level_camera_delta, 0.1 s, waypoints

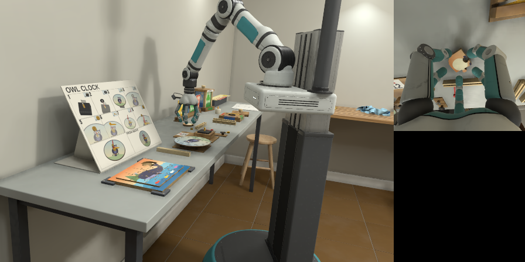R -29 356 1745, 0 100 -1, 99 0 15, 59, tips 0 -37 146, 36 -12 147, 22 30 147, -22 30 147, -36 -11 147. Base. Camera 388, 1 23 97, 100 -6 0

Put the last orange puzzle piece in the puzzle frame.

R500500498t500500500i500500500m500500500r501499500l501500500 B499500500
